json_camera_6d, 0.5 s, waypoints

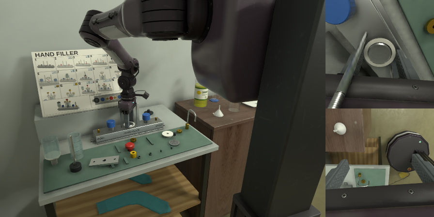R 427 -228 992, -1 93 38, 54 32 -77, 110. L -164 68 1065, -1 92 38, -19 37 -91, 55. Camera 531, 1 -92 -39
{"right": {"position": [0.427, -0.228, 0.992], "rotation": [0.838, -0.199, 0.507, 0.545, 0.321, -0.774], "gripper": 0.110}, "left": {"position": [-0.164, 0.068, 1.065], "rotation": [0.982, 0.082, -0.172, -0.190, 0.374, -0.908], "gripper": 0.055}}

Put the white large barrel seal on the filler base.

{"right": {"position": [0.426, -0.228, 0.991], "rotation": [0.838, -0.199, 0.507, 0.545, 0.321, -0.774], "gripper": 0.110}, "left": {"position": [-0.163, 0.074, 1.067], "rotation": [0.982, 0.081, -0.173, -0.191, 0.373, -0.908], "gripper": 0.070}}
